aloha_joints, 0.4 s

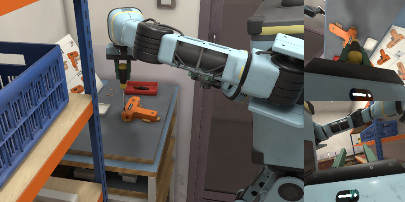R joints 4 10 -27 127 -73 47 -76, 275 34 1119, 10 90 42, 99 -11 1, 52. L joints 110 9 -103 61 -76 84 160, 563 59 1074, 1 0 -100, 94 33 1, 29. Torso joints 508. Base. Camera 15 989 1571, 36 -79 -49, -91 -42 0
[1.923, 0.164, -1.804, 1.072, -1.326, 1.467, 2.788, 0.27, 0.073, 0.179, -0.463, 2.217, -1.276, 0.824, -1.324, 0.48, 0.508, 0.000, 0.000, 0.000]

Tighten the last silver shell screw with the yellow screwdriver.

[1.905, 0.171, -1.777, 1.077, -1.344, 1.483, 2.389, 0.00, 0.077, 0.179, -0.463, 2.218, -1.278, 0.823, -1.320, 0.48, 0.507, 0.000, 0.000, 0.000]
